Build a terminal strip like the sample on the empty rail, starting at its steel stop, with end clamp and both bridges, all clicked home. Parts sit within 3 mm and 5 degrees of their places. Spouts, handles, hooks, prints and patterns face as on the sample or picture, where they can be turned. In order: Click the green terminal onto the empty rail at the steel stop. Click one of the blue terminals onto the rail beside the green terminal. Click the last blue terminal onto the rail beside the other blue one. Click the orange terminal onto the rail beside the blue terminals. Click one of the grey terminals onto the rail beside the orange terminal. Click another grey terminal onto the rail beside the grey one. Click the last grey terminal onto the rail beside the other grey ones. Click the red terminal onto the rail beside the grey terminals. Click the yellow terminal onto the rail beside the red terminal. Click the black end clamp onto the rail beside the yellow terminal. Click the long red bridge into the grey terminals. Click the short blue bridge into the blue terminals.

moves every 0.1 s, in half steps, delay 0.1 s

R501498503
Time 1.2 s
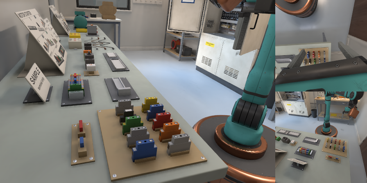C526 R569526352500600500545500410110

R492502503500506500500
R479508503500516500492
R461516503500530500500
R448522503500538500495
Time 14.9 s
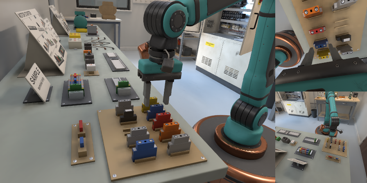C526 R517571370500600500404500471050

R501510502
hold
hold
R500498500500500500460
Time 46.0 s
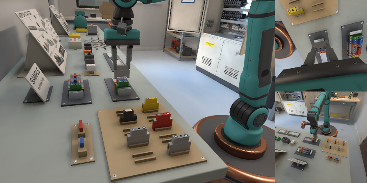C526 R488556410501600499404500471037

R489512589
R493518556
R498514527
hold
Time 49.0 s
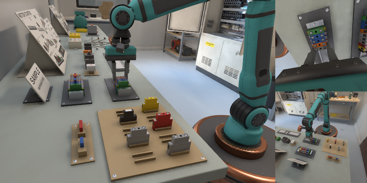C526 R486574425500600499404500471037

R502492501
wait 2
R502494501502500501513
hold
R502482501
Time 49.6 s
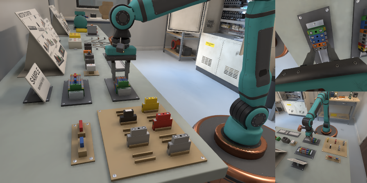C526 R486573425500600500404500471050

R503470497
R506452479
R511446457
R519458424
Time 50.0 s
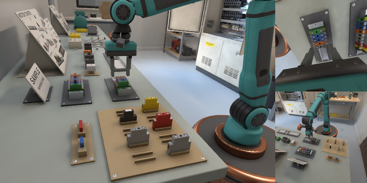C526 R486568423500600500404500471050

R525480399
R528494381
R529498377
R529498377
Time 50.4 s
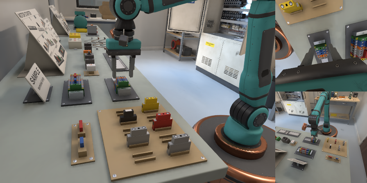C526 R490564405500600501404500471050

R528498379
R528498379
R528496379
R528498377
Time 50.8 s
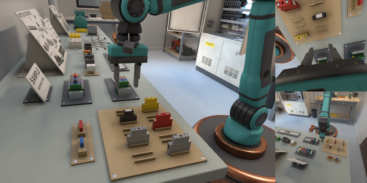C526 R495564383500600501404500471050

R528498377
R528498379
R527498381
R527500383
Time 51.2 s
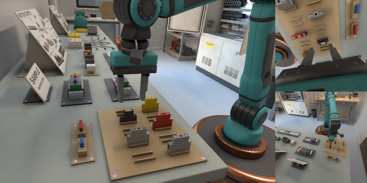C526 R500564361500600501404500471050

R524504390
R518512418
R513518450
R506514481
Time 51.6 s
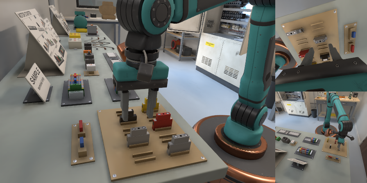C526 R504566343500600501404500471050

R504506495
hold
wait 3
R499498504
R498498506
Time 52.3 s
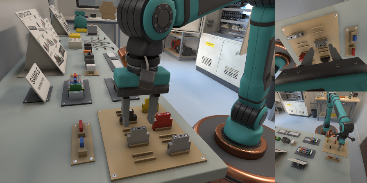C526 R504568341500600500404500471050

hold
R501496502
hold
hold
R501510502
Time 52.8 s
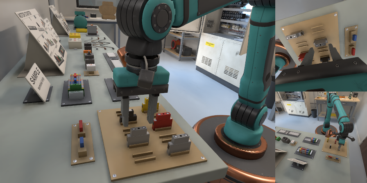C526 R504568341500600500404500471050

R501522502
R501530502
R501528502
R501518502
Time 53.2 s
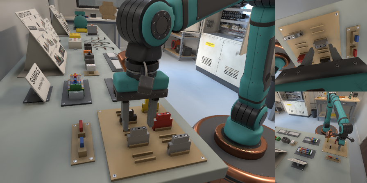C526 R504571341500600500404500471050

R501508502
hold
R502498501500500500460
R500498500500500500460
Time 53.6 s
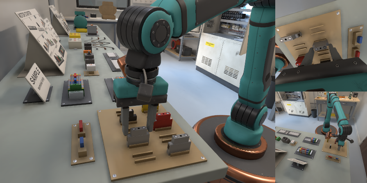C526 R504574341500600500404500471050

R500498500500500500460
hold
R501498502
hold
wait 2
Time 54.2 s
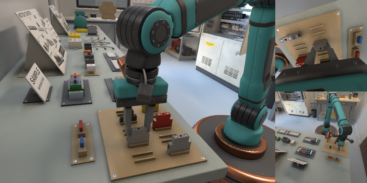C526 R504574341500600500404500471037

hold
R501482502
R501460504
R498426514
R495406530
R487414565
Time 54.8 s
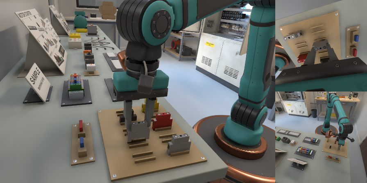C526 R504568342500600501404500471037

R481440599
R474470622
R473486630
R472496632500500500500
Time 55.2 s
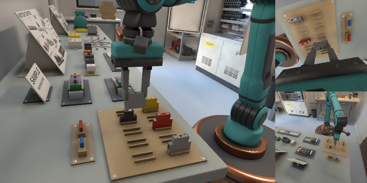C526 R500556357500600500404500471037

R474498632
R474498632
R474498632
R474498632
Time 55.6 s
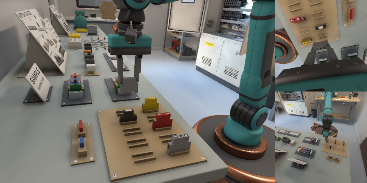C526 R495556380500600499404500471037

R472498632
R474496632
R474498632
R474500630
